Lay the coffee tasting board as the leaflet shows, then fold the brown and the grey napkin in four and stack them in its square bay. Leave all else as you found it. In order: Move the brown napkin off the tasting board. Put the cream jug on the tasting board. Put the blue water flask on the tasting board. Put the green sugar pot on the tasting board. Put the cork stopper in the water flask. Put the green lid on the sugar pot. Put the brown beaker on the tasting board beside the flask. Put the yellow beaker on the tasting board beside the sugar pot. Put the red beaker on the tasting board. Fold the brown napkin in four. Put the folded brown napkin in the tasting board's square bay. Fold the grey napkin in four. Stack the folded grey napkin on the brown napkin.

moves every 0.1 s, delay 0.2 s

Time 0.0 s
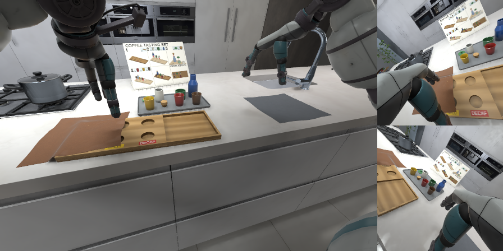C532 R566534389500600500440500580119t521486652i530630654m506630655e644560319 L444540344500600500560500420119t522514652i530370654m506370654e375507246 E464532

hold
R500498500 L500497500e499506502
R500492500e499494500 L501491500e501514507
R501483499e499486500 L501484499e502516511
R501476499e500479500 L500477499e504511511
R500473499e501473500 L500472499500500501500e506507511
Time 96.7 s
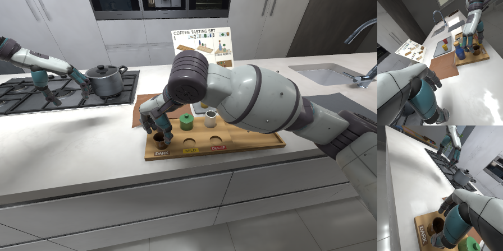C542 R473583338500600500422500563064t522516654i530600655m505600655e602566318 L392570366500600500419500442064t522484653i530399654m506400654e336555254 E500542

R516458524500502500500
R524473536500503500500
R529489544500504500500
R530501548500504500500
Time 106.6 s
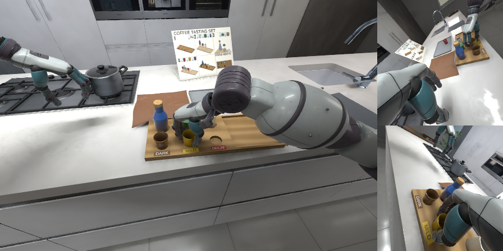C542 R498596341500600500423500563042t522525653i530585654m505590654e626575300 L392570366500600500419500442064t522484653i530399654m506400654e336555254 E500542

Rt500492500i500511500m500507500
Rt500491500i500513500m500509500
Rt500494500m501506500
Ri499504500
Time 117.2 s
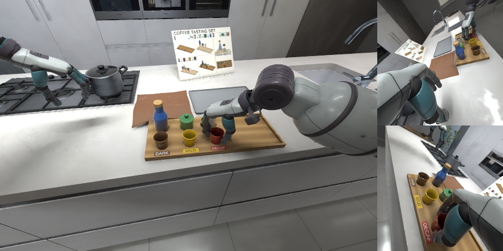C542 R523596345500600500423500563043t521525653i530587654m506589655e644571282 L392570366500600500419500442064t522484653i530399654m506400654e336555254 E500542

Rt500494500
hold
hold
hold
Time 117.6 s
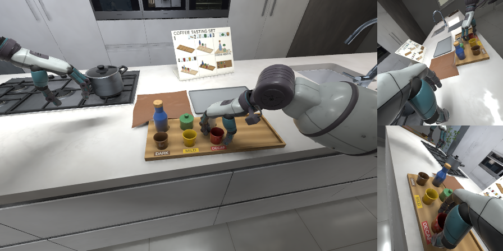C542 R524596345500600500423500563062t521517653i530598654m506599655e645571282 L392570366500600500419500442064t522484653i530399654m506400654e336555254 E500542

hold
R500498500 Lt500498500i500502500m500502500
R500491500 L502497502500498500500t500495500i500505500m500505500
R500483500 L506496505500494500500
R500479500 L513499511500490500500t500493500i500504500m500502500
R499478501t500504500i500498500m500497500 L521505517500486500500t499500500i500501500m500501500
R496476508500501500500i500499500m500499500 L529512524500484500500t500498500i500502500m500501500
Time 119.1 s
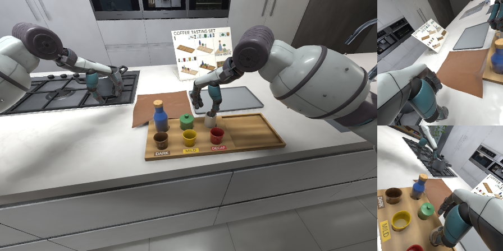C542 R511580370500600499435501576053t522522653i530595654m506595654e624565305 L418582388500600499459499409054t521479653i530405654m506405654e348564276 E500542

R475501555502511500500e459496527 L534523529501483500500e527511530
R475502555502512500500e457495526 L530524525501483501500
R475504553502512500500e456494524 L523522520501484501500
R477512548502512500500 L514521512501489500500
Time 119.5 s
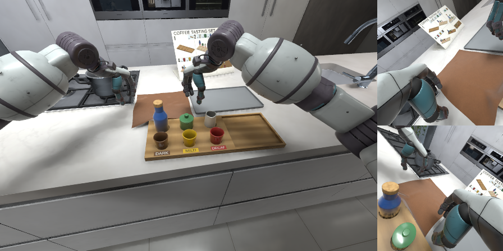C542 R502580389499600498446501584054t521521653i530595654m506595654e611564314 L429589398501600499480499402054t521479653i530405654m506404654e356567285 E500542

R480520541502510499500 L507517507501494500500
R486530530502506499500 L502511502
R491535519
R497535509502501500500
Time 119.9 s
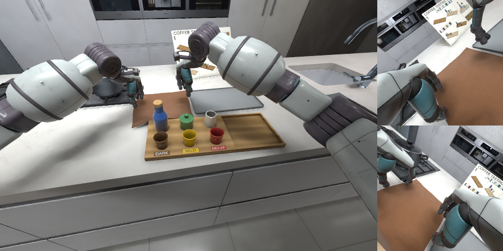C542 R493584409499600498460501592054t521521653i530595654m506595654e594563322 L436598404501600499496499400054t522479653i530405654m506404654e363571291 E500542

R500529503e501513496
R501517501e503506497
hold
hold
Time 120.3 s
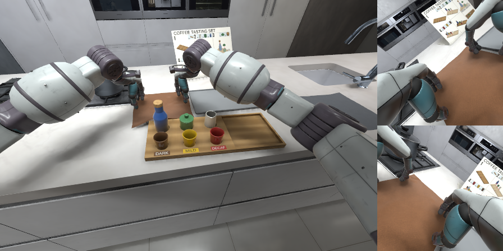C542 R490597414500600499462501593054t521521653i530595654m506595654e590569322 L436599404500600500497500400054t522479653i530405654m506404654e363572291 E500542

hold
R500502499 L500502499
R502508495 L501509495
R503514491 L501517490501500500500
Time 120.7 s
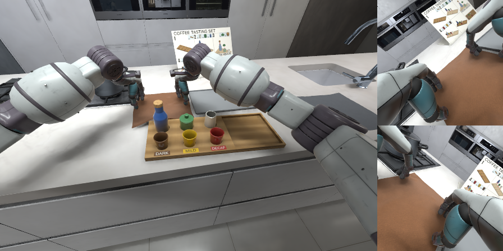C542 R490599414500600500462500593054t521521653i530595654m506595654e590569322 L436599404500600500497500400054t522479653i530405654m506404654e363572291 E500542

R503517489 L501521488
R502515490 L500518490
R501512494 L500513494
R501511498500500500500 L501510498
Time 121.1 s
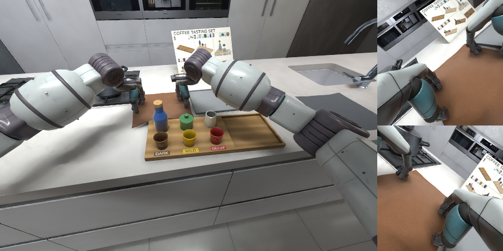C542 R491604412500600500462500593054t521521653i530595654m506595654e593572320 L437604401500600501497501400054t522479653i530405654m506404654e362574288 E500542

R500509501 L501509501t500504501
R500508502t501495501 L500507502t500506501
R500507503t501494501 Lt500507501
Rt501494501 L500506502500500500500t500507501
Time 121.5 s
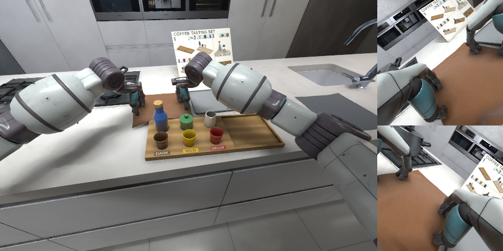C542 R491604411499600501462499593051t521524652i530596654m506595654e594574320 L437606400500600500497500400050t521475652i530405654m506404654e361575288 E500542

R500506501499500500500 L500506501499500500500t501508501
R500506501t501494501i500500501m500500501 L500506501
Lt501507501
Ri500501501 Lm499500501
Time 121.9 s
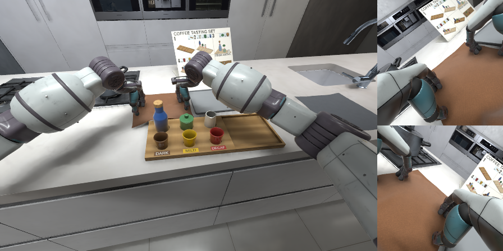C542 R491604411499600500462500593053t521522653i530595654m506595654e593573320 L437606400501600500497500400052t521478653i530405654m506405654e361575288 E500542

Lt501506501i501500501
Rt500498500 Lm499499501
Rt500499500i500498500m500498500 Lt501503501i500500501m500500501
Rt500505500i500494500m500495500 Lt500496500i500503500m500504500
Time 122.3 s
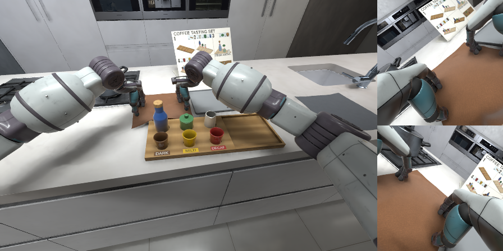C542 R491604411499600501462499593055t522519654i530594655m506595655e593574320 L437605400501600500497500400054t521480654i530405655m506406654e361575288 E500542

Rm500494500 L500506501t500495500i500506500m500505500
R501506501t500506500i500493500m500494500 Lt500494500i500507500m500505500
Rt500505500i500493500m500494500 Lt500494500i500506500m500505500
Rt500505500i500493500m500494500 L499506502t500494500i500507500m500505500
Rt500506500i500493500m500494500 Lt500493499i500507499m500505500
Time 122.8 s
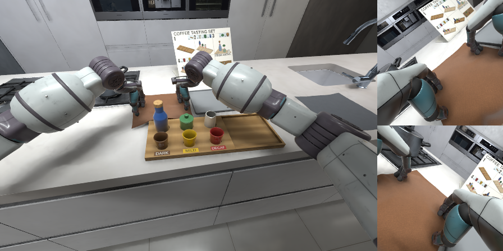C542 R491604411499600500462499593045t522523654i530588655m506588655e594574320 L437605400501600500497500400046t521477654i530411655m506411655e361575288 E500542

Rt500506500i500493500m500494500 Lt500493499i500507499m500505500
R500506502t500506500i500493500m500494500 Lt500493500i500506500m500505500
Rt500507499i500493499m500494499 Li500504500m500505500
Rt500507499i500492499m500494499 Lt501494500i500504500m500505500
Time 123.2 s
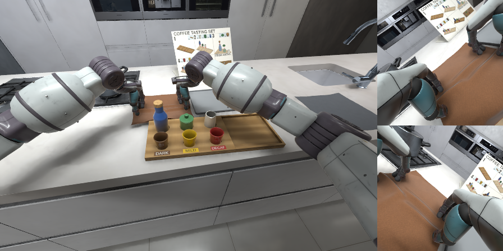C542 R492604411499600500462499593034t521527654i530582655m506581655e594574320 L437605400501600499497499400036t521474654i530418654m506417654e361575288 E500542

Rt500507500i500493500m500495500 L499506501t501491499i500505500m500505500
Ri500495500m500496500 L499506502499500501500t501490499i500505500m500505500
Rt500505500i500495500m500496500 L499506502i500505500m500505500
Rt500507500i500494500m500495500 Lt500494500i500505500m500505500
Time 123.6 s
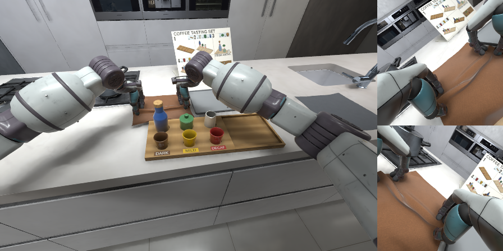C542 R491604411499600500462499593019t521534654i530572655m506574654e593573320 L437605400501600499497499400025t521469654i530424655m506424654e362575289 E500542

Rt500508499i500494500m500495500 Lt500495500i500504500m500505500
Rt500509499i500494499m500495500 L499506500499500500500t500495500i500504500m500505500
R500506502500500500500t500509499i500493499m500495500 Lt500494500i500505500m500505500
R500506501499500500500m500495500 Lt500494500m500505500
